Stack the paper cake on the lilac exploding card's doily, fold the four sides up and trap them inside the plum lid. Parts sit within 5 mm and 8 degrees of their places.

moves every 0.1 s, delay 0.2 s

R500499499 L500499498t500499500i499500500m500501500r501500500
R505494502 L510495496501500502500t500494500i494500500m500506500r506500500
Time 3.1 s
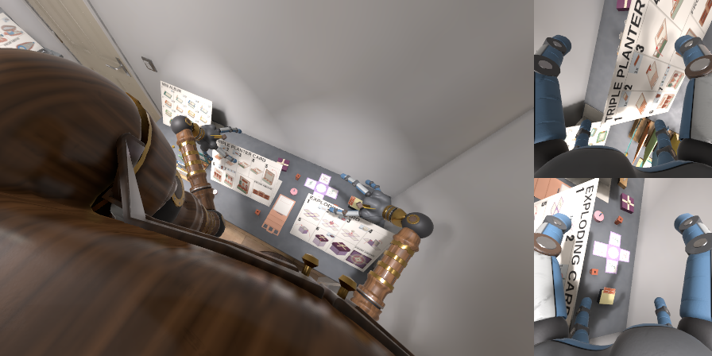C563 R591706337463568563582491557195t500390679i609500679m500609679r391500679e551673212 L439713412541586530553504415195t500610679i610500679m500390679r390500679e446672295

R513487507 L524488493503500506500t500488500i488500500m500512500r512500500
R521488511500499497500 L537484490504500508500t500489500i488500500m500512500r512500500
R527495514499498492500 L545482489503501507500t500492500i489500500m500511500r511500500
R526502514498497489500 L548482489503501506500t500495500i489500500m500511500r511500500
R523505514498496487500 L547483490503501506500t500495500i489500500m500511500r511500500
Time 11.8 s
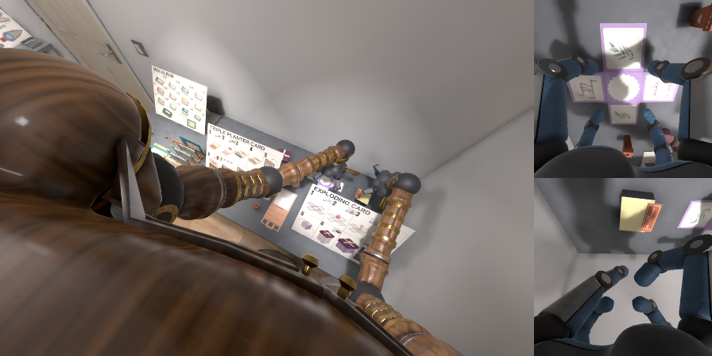C563 R635719355523589540467469589015t500500679i534500632m500534632r466500632e567671237 L581750380499600500531500405109t500564679i564500679m500436679r436500679e496651327

L494500503500509499500t500500501i501500501m500499501r498500501
L492499505500513500500t500503501i505500501m500495501
L491499506500514500500
L490499507500516500500
L489499507500517500500
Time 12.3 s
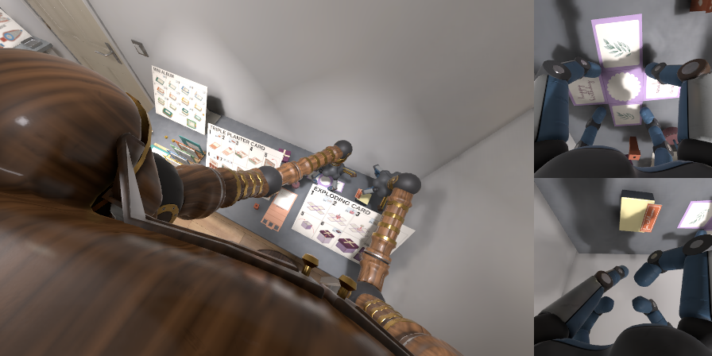C563 R635719356523589540467469589015t500500679i534500632m500534632r466500632e567671237 L579750382500600500517500401101t500561679i560500679m500440679r439500679e494652328

L489499507500517500500
L489499507500517500500
L490499506500516500500
L490499506500514500500
L491499505500513500500
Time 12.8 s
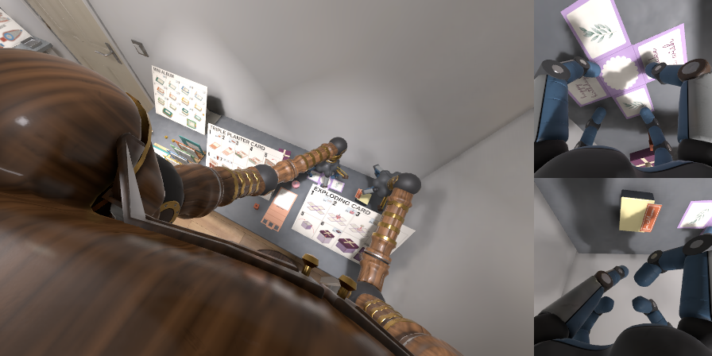C563 R635719356523589540467469589015t500500679i534500632m500534632r466500632e567671237 L574750386500600500487500401102t500561679i561500679m500439679r439500679e491652329

L493497504500510500500
L497489501500506500500
L499483499
L499487498
hold
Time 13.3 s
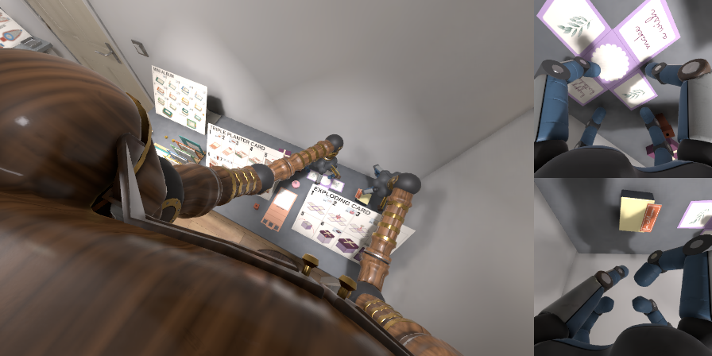C563 R635719355523589540467469589015t500500679i534500632m500534632r466500632e567671237 L571747388500600500466500406102t500561679i561500679m500439679r439500679e487653330

hold
L500499500
L500499500500498500500
L501499498500493500500
L503499495501487500500
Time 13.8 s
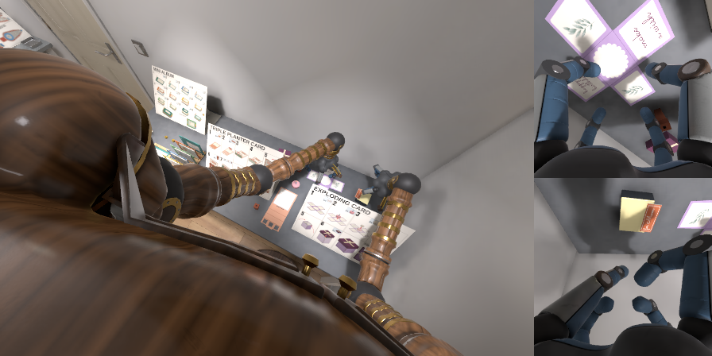C563 R635719356523589540467469589015t500500679i534500632m500534632r466500632e567671237 L571745388500600499467499406102t500561679i561500679m500439679r439500679e487653330

L505500494501485500500
L506500493500484499500t500503500i503500500m500497500r497500500
L507500493500484499500t500505500i505500500m500495500r495500500
L507501492500484500500
L508501492500484500500
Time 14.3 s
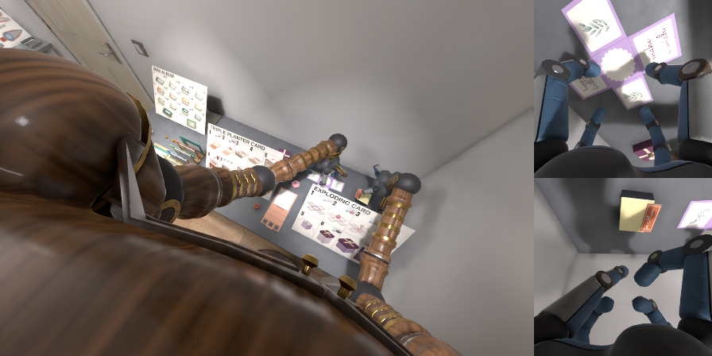C563 R635719356523589540467469589015t500500679i534500632m500534632r466500632e567671237 L574746386500600500492500400105t500563679i562500679m500438679r438500679e489653328

L508501492500485500500
L508502491500485500500
L508503492501485499500
L507506492501488499500
L505508493500492500500t500497500i497500500m500503500r503500500
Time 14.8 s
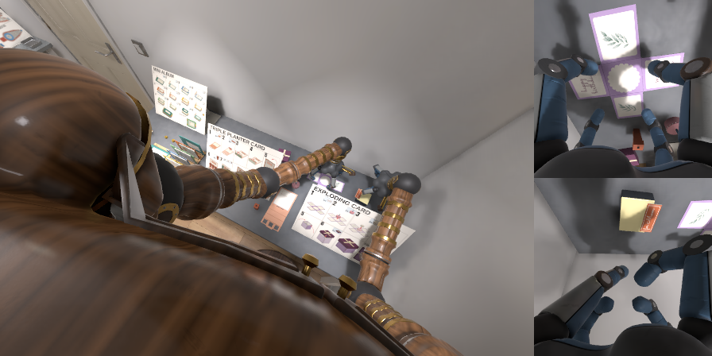C563 R635719356523589540467469589015t500500679i534500632m500534632r466500632e567671237 L579747382500600500522500402111t500566679i565500679m500435679r435500679e493653326

L503507496i496500500m500504500r504500500
L500506499t500489498i485500498m500515498r516500497
Lt500499500i499500500m500501500r502500500
Lt500491498i489500498m500512498r511500498
Lt500503501i504500501m500496501r495500501
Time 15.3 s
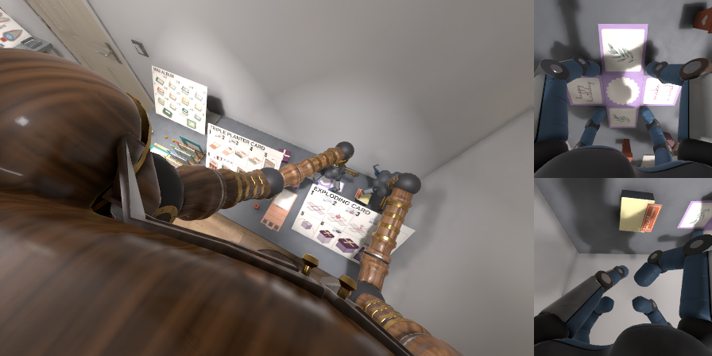C563 R635719356523589540467469589015t500500679i534500632m500534632r466500632e567671237 L581751380500600500532500405095t500558678i557500678m500443678r444500678e496651326

L499499499i504500501m500496501
hold
L499499500t500501500
L497499502500504500500
L494499503500509500500m500499500
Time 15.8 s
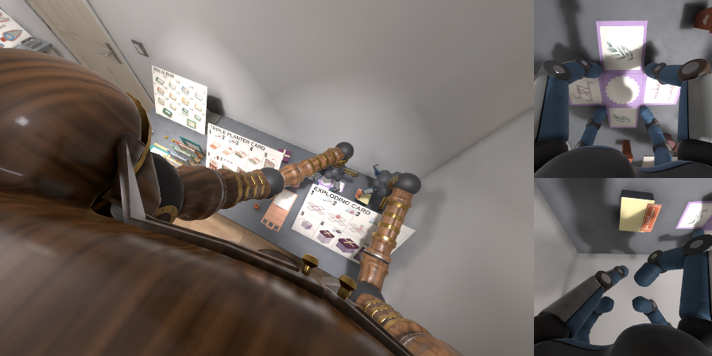C563 R635719356523589540467469589015t500500679i534500632m500534632r466500632e567671237 L581751380500600500532500405101t500561679i560500679m500440679r440500679e496651326

L492499505500512500500
L491499506500514500500
L490499507500516500500e495498509
L490499507500517500500e494498509
L489499508500517500500e496497508
